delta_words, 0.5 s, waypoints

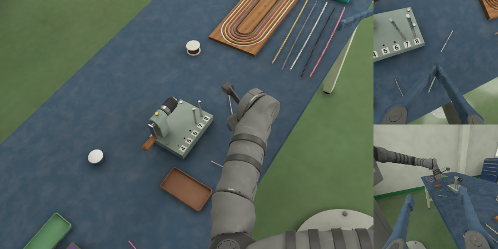R 388 687 677, -81 7 -58, -58 -9 81, 124. L 52 856 544, -12 89 43, 91 -7 41, 0. Camera 918, -10 83 54, 99 12 0

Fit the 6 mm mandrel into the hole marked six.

R right 0 L right 14 down 26 near 1 tipnear 3 cw 15 tipleft 4
